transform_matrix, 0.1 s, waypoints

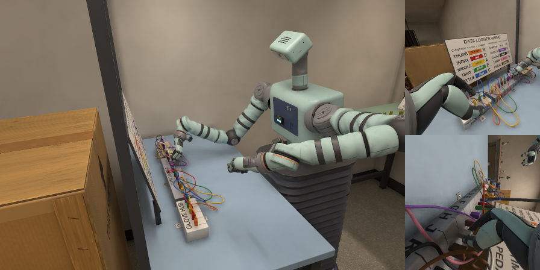R 591 -212 890, 64 0 -77, 0 100 0, 2, tips 14 29 104, 14 50 105, 6 37 53. L 439 244 1057, 0 -64 -77, -94 25 -21, 16, tips 13 -19 105, 13 -60 105, 5 -36 62. Base. Camera 756 963 1535, -25 -88 -40, -95 29 -5
right matrix: -0.766 -0.003 0.643 0.591 -0.003 1.000 0.000 -0.212 -0.643 -0.002 -0.766 0.890; gripper: 0.002; thumb: 0.014 0.029 0.104; index: 0.014 0.050 0.105; middle: 0.006 0.037 0.053
left matrix: -0.329 -0.944 -0.003 0.439 -0.726 0.255 -0.639 0.244 0.604 -0.208 -0.769 1.057; gripper: 0.016; thumb: 0.013 -0.019 0.105; index: 0.013 -0.060 0.105; middle: 0.005 -0.036 0.062
base: 0.000 0.000 0.000

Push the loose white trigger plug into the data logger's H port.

right matrix: -0.769 -0.002 0.639 0.591 0.001 1.000 0.004 -0.212 -0.639 0.003 -0.769 0.893; gripper: 0.000; thumb: 0.017 0.063 0.085; index: 0.020 0.017 0.085; middle: 0.006 0.038 0.053
left matrix: -0.329 -0.944 -0.010 0.439 -0.726 0.260 -0.637 0.244 0.604 -0.203 -0.771 1.057; middle: 0.005 -0.036 0.061
